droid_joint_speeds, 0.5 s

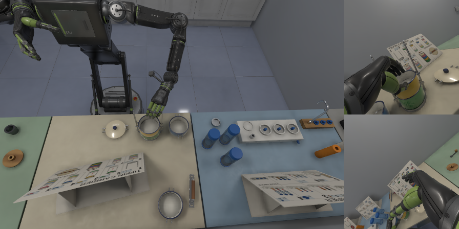R joints 108 33 -67 134 -128 88 -12, 409 22 1333, 44 87 -23, 85 -49 -18, 96, tips 15 -12 123, 21 106 124, 4 106 125, -13 107 122, -28 104 102. L joints 41 85 -70 99 42 20 47, 505 369 978, 52 -43 -74, -74 19 -64, 29, tips 15 -24 124, 21 -69 126, 4 -68 125, -12 -70 122, -28 -72 109. Torso joints 464. Base. Camera 948 403 1764, -48 9 -87, 6 100 7

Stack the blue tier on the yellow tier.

[0.00, 0.00, 0.00, 0.00, 0.00, 0.00, 0.00, 0.00, 0.000, 0.000, 0.000, 0.000, 0.000, 0.000, 0.000, 0.000, 0.000, 0.000, 0.000, 0.000, 0.000, 0.000, 0.000, 0.02, 0.02, 0.01, 0.03, -0.02, -0.02, 0.04, 0.69, 0.000, 0.000, 0.000, 0.000, 0.000, 0.000, 0.000, 0.000, 0.000, 0.000, 0.000, 0.000, 0.000, 0.000, 0.000, 0.000, 0.000, 0.000, 0.000]
